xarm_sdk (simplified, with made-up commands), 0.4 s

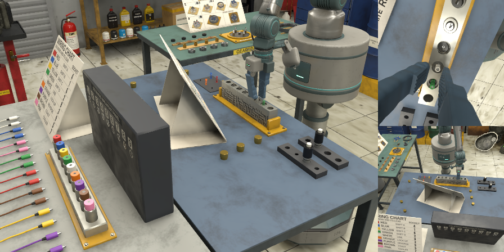R 507 191 103, -1 1 -100, -100 0 1, 22. Base. Camera 1344 1219 726, -40 -77 -50, -88 48 -2
arm.set_servo_cartesian([506.9, 190.9, 103.3, 179.1, 0.3, -90.0])
arm.set_gripper_position(209)
base.move(0.0, 0.0, 0.0)

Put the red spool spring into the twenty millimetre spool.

arm.set_servo_cartesian([502.9, 162.9, 114.5, 179.1, 0.3, -90.0])
base.move(0.0, 0.2, 0.0)
